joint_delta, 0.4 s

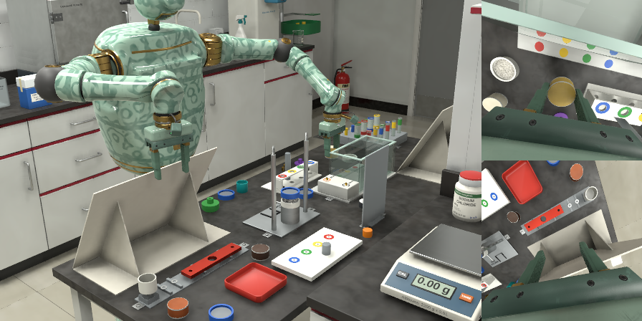R joints 109 57 -103 94 130 -105 84, 501 -342 278, 0 0 -100, -25 -97 0, 67. L joints 87 71 -110 84 109 -69 32, 437 501 77, 2 0 -100, 0 -100 0, 48. Torso joints 341. Base. Camera 1520 -1208 794, -63 69 -35, 75 66 -3

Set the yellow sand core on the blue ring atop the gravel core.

R502500500501501499501500 L590486490651496398703486 T499 B500500500
